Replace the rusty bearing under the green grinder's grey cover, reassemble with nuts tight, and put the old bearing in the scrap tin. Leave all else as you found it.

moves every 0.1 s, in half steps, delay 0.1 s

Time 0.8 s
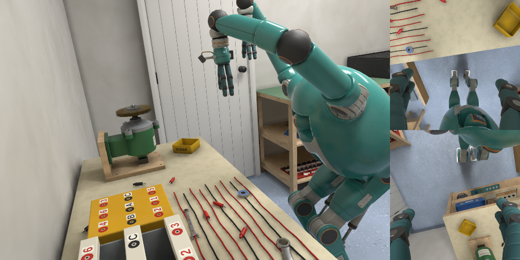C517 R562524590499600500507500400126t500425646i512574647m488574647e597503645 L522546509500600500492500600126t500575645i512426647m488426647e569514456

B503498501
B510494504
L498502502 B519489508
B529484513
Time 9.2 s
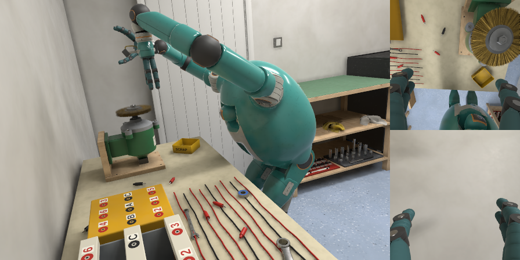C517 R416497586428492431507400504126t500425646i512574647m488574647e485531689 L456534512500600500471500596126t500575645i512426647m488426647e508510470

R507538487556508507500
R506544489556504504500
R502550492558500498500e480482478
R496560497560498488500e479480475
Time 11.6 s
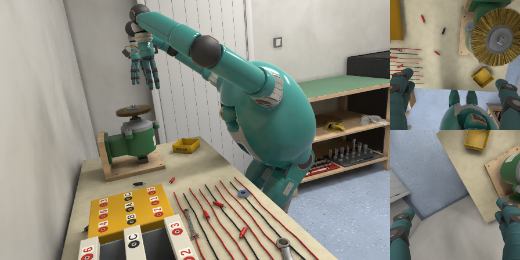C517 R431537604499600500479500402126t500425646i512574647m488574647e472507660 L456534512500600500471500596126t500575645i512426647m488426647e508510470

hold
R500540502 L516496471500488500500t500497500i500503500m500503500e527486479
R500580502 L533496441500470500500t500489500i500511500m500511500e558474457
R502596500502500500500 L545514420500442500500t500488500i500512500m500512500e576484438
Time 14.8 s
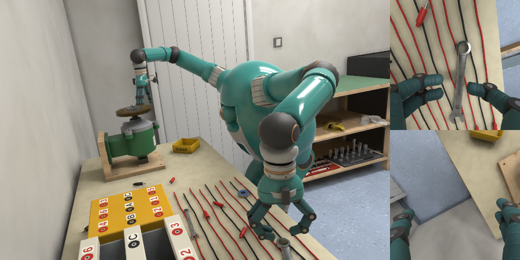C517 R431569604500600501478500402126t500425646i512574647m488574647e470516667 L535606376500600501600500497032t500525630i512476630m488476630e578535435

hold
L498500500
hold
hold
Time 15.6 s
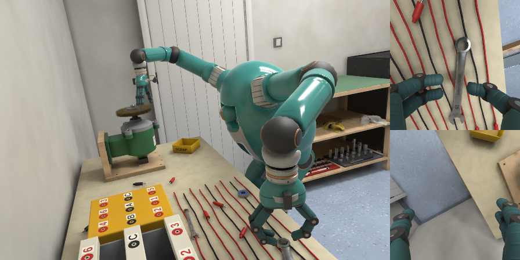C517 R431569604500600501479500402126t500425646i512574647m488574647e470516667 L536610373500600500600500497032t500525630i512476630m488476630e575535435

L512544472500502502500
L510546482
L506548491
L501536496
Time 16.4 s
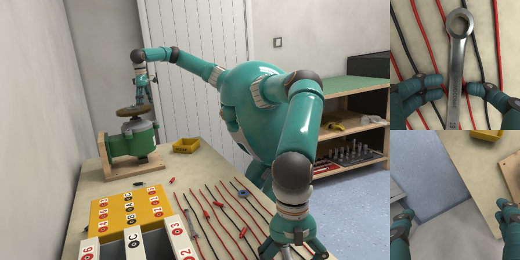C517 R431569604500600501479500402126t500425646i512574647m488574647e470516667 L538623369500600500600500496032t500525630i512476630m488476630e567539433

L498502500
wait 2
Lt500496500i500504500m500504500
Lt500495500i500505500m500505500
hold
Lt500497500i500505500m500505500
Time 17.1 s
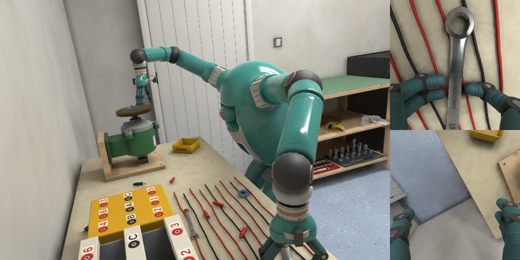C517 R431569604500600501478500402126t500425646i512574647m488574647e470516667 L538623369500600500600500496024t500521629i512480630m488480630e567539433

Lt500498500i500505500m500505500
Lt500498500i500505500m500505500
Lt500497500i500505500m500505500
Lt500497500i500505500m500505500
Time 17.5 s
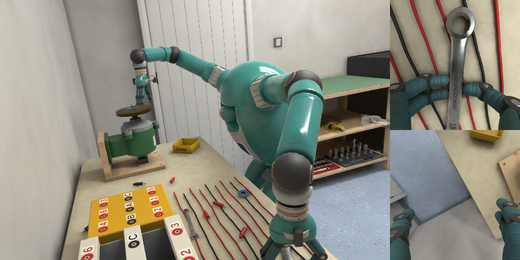C517 R431569604500600501478500402126t500425646i512574647m488574647e470516667 L538623369500600500600500496016t500519629i512485631m488485631e567539433

Lt500501500i500500501m500500501
Lt500498499i500502499m500502499
Lt500495497i500504497m500504497
Lt500492496i500506497m500506497
Li500505497
L500494500t500492496i500507497m500507497
L500486500t500492497
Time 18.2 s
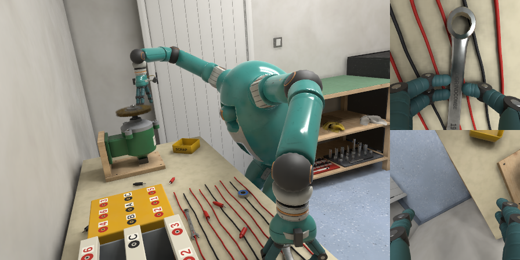C517 R431569604500600501479500402126t500425646i512574647m488574647e470516667 L538623369500600500600500496014t500518628i512486630m488486630e567539433

L500480500
L502478500t500494498i500504498m500505498
L500468500
L500460500t500493497i500506498
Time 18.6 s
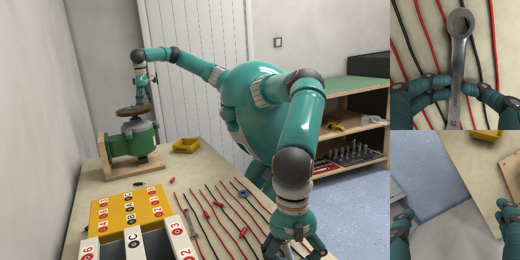C517 R431569604500600501479500402126t500425646i512574647m488574647e470516667 L538619369500600500600500496013t500517629i512487630m488487630e569538434

L500472500t500493496m500506497
hold
hold
hold
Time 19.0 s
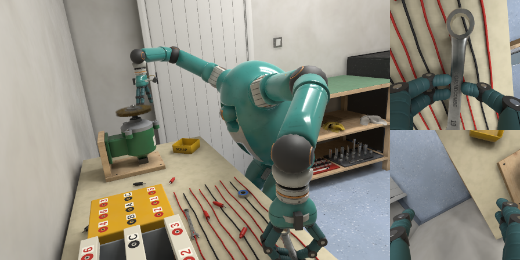C517 R431569604500600501478500402126t500425646i512574647m488574647e470516667 L538614369499600500600501496013t500517629i512487631m488487631e570537434

L492480529500506500500
L481462561498512500500
L475468583496522501500
L472488596497530504500
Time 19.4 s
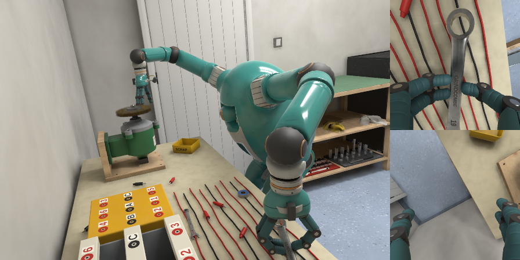C517 R431569604500600501479501402126t500425646i512574647m488574647e470516667 L536611375500600500600500492013t500517629i512487631m488487631e578535435

L468500604499536504500t500492495i500507496m500507496
L468502606500536502500
L470500606500536502500
L470500606499536504500
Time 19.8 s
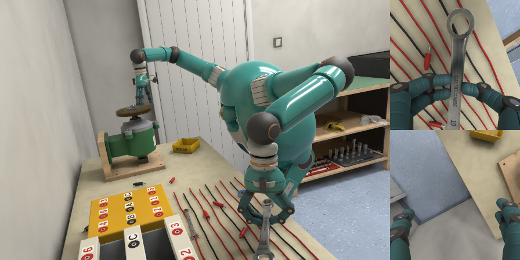C517 R431569604500600501478501402126t500425646i512574647m488574647e470516667 L529610397498600498595502468013t500517629i512487631m488487631e591534439

L468500606499536504500
L468500606501538504500e511504504
L468502604501538504500e504506501
L468502604502536502500e497506495
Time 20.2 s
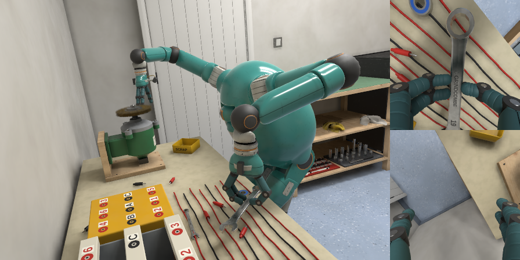C517 R431569604500600501478501402126t500425646i512574647m488574647e470516667 L522610420494600498582504443013t500517629i512487631m488487631e595533442

L470500604500536502500
R500500500 L468500604501536504500
L470502604501536504500
L468500604501536504500
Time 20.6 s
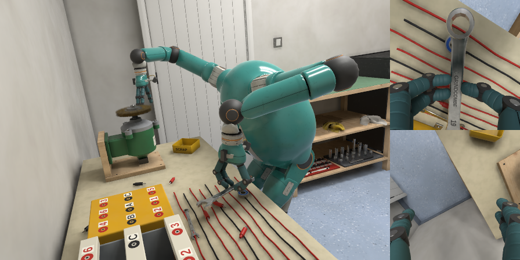C517 R431569604500600501479501402126t500425646i512574647m488574647e470516667 L515610443492600500563505423013t500517629i512487631m488487631e592533440

L468500604502536502500
L469502602502536502500
L469502602503536505500
L471500598504534503500
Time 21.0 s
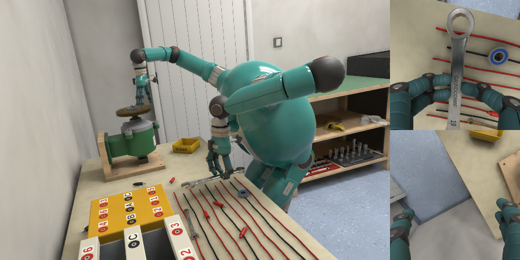C517 R431569604500600501479501402126t500425646i512574647m488574647e470516667 L508611465490599503540507408013t500517629i512487631m488487631e581533437

L479500573502526502500
L487500542502516502500
L492500529502510502500
L492498529502510502500
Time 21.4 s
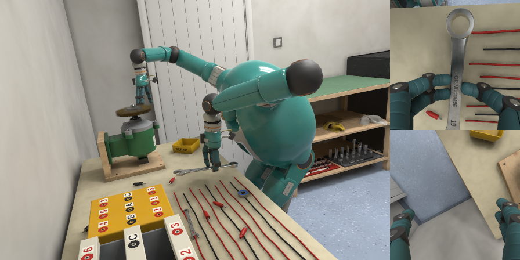C517 R431569604500600501479501402126t500425646i512574647m488574647e470516667 L503611481489599506521508403013t500517629i512487631m488487631e567533435

L490498529502510500500
L490500531502510500500e466482505
L489500532502510500500e459466512
L487498544502516502500e445448521
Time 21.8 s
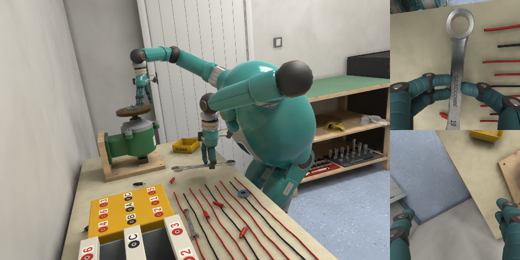C517 R431569604500600501478501402126t500425646i512574647m488574647e470516667 L501611488490599508513510401013t500517629i512487631m488487631e558530435

L482498556502520502500e428438530
L482500559500522502500e422450533
L477500571502522502500e413472535
L473500590502522502500
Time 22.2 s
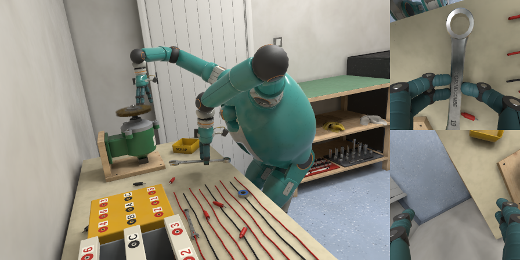C517 R431569604500600501478501402126t500425646i512574647m488574647e470516667 L497611501490599510498510400013t500517629i512487631m488487631e541519442

L472508596502516502500
L473522588502506500500
L469524561
L457514528e454502533
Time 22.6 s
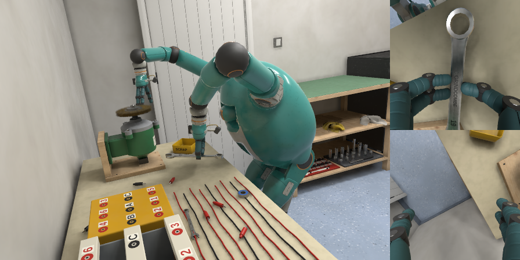C517 R431569604500600501478501402126t500425646i512574647m488574647e470516667 L491614518490599511489510401013t500517629i512487631m488487631e522517452

L453512509
L458518504
L471518502
L487512501
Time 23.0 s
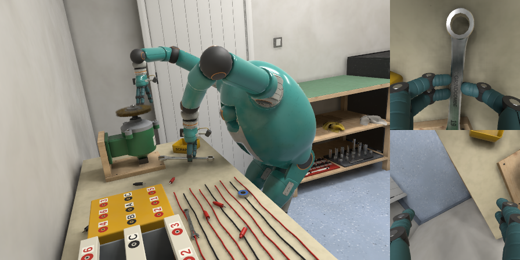C517 R431569604500600501479501402126t500425646i512574647m488574647e470516667 L481618522490599512489511401013t500517629i512487631m488487631e512520458

L498506500
hold
hold
Lt500493496
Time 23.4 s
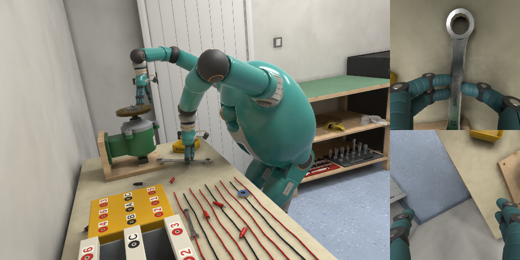C517 R431569604500600501479500402126t500425646i512574647m488574647e470516667 L481620522490599512489511401013t500517629i512487631m488487631e512520458

L500500500t500497498i500503498m500503498
Lt500501500i500499500m500499500
Lt500502500i500498500m500498500
Lt500503500i500497500m500497500
Lt500506500i500493500m500493500
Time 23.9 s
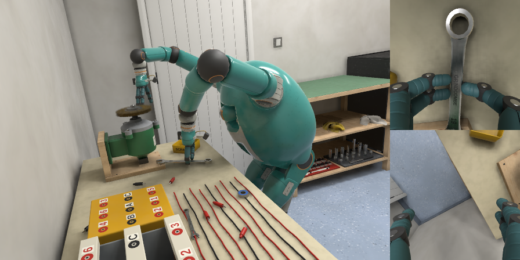C517 R431569604500600501478500402126t500425646i512574647m488574647e470516667 L481620522490599512489511401015t500518629i512486631m488486631e512520458

Lt500506500i500491500m500492500
Li500493500m500493500
hold
hold
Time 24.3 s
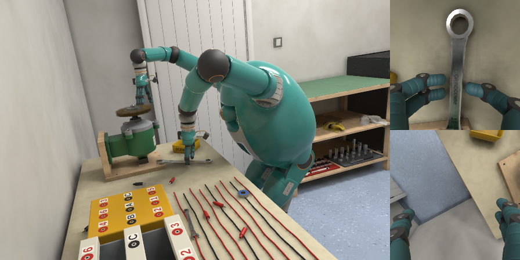C517 R431569604500600501478500402126t500425646i512574647m488574647e470516667 L481620522490599512489511401029t500524629i512478631m488478631e512520458

hold
hold
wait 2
L496504501494500499500
L489508502488498498500
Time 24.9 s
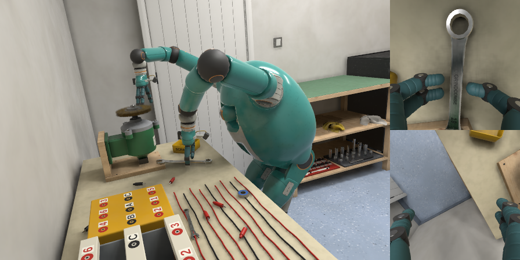C517 R431569604500600501479500402126t500425646i512574647m488574647e470516667 L481620522490599511489510401030t500525629i512477631m488477631e512520458

L487510503484498497500
L489510504486498497500
L494506501492498498500
L498502500
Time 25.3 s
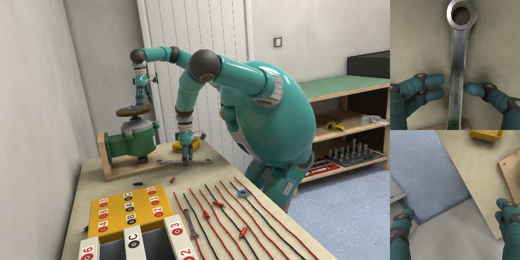C517 R431569604500600501478500402126t500425646i512574647m488574647e470516667 L478622523492600502490501400030t500525629i512477631m488477631e506520465

hold
Lt500495500i500505500m500505500
Lt500494500
Li500505500m500505500
Lt500497500i500505500m500505500
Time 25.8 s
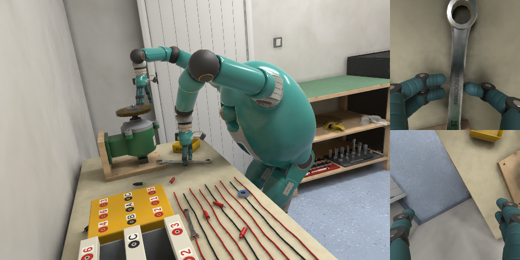C517 R431569604500600501479500402126t500425646i512574647m488574647e470516667 L478622523492600501491500400022t500520630i512481631m488481631e505520465

Lt500503500i500505500m500505500
Lt500503500i500505500m500505500
Li500506500m500506500
Li500506500m500506500
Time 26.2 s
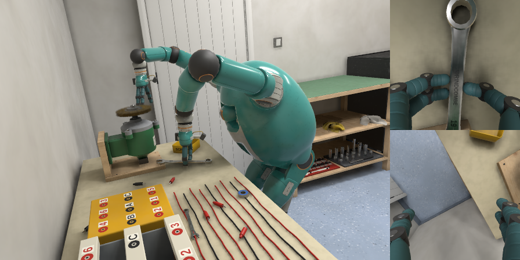C517 R431569604500600501478500402126t500425646i512574647m488574647e470516667 L478622523492600501491500400019t500522630i512486631m488486631e505520465

Li500506500m500501500
Lt500495499i500501499m500501499
Lt500491497i500502497m500503497
Lt500488495i500505496m500506496
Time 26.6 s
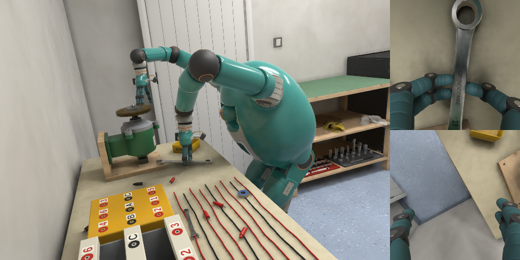C517 R431569604500600501478500402126t500425646i512574647m488574647e470516667 L478622523492600501491500400016t500522630i512489632m488488631e505520465

Li500507496m500507496
L500490500t500490495i500509496m500509496
L502480500
L500482500
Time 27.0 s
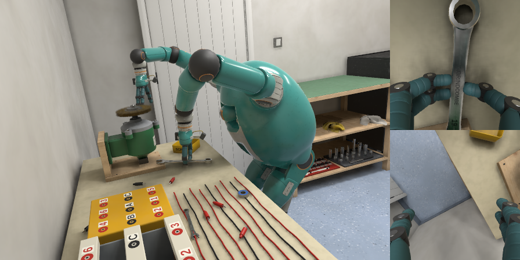C517 R431569604500600501478500402126t500425646i512574647m488574647e470516667 L478621522492600501491500400014t500520629i512488631m488488631e506520465

L500492500t500490495i500508496
hold
hold
L525486497e515480497
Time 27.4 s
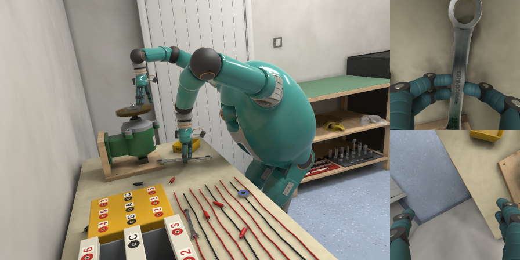C517 R431569604500600501478500402126t500425646i512574647m488574647e470516667 L478619522492600501491500400014t500520630i512489631m488488631e507519465

L552474494e529472490
L565470493
L557466489500504500500
L523444476500516500500
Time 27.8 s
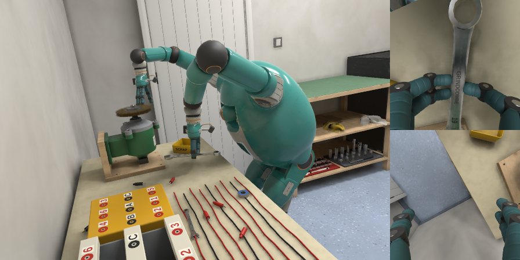C517 R431569604500600501479500402126t500425646i512574647m488574647e470516667 L489614521492600501491501400014t500520630i512489631m488488631e512514462

L490422461498530500500
L469416444500544498500
L458422434500554498500
L453424431500558498500
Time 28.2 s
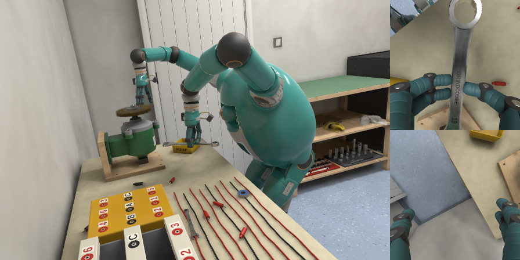C517 R431569604500600500478500402126t500425646i512574647m488574647e470516667 L485596510493600504461501408014t500520630i512489631m488488631e530512450

L448424434500560500500e539504479
R500500500 L445424440500560500500e520498492
L442424443500558500500e502496502
L437424448500558498500
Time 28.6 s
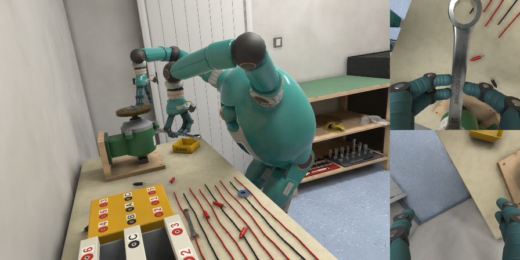C517 R431569604500600501478500402126t500425646i512574647m488574647e470516667 L474579496496600508425502433014t500520630i512489631m488488631e536512448

L432424451500558498500
L430424455500558500500
L429424459500556500500
L426424462498542500500
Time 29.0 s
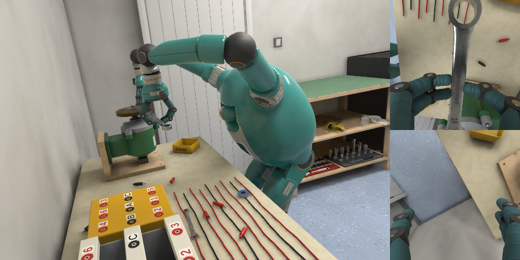C517 R431569604500600501479501402126t500425646i512574647m488574647e470516667 L459563486501600509405504470014t500520630i512489631m488488631e527511453

L426432470498524500500
L444462503500512502500
L464496535500504502500
L476516548e474496527
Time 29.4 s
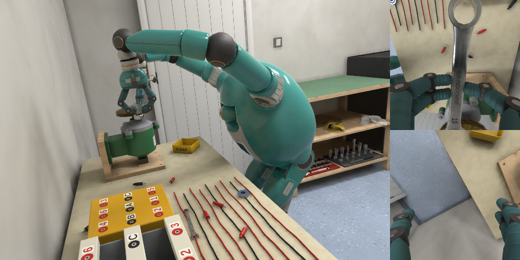C517 R431569604500600501479501402126t500425646i512574647m488574647e470516667 L447554486503600508402504482014t500520630i512489631m488488631e516510461

L478524547e477498524
L486516528e487500514
hold
hold
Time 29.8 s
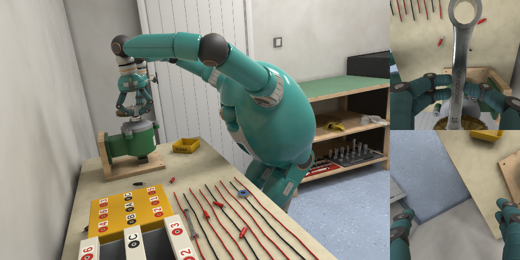C517 R431569604500600501479500402126t500425646i512574647m488574647e470516667 L444558493503600508402504482014t500520630i512489631m488488631e513510465

hold
L507500518502490500500
L513502533502480500500
L522502531502476500500
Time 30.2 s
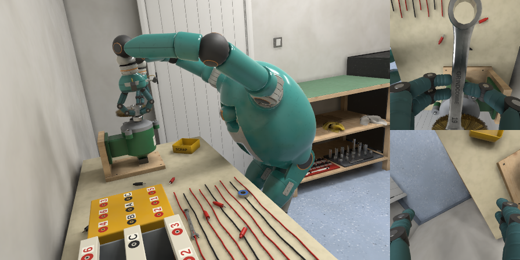C517 R431569604500600501478500402126t500425646i512574647m488574647e470516667 L445558496501600509403504475014t500520630i512489631m488488631e514509464

L528500520500476500500
L530500514500476500500
L528498514500476500500
L527498516502476498500
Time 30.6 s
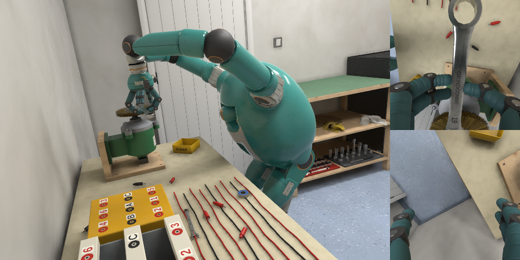C517 R431569604500600501479500402126t500425646i512574647m488574647e470516667 L451558500500600509410504457014t500520630i512489631m488488631e518507462

L525498519502476498500
L506502522500486500500
L485504521500496500500i500507497m500509494
L480502518
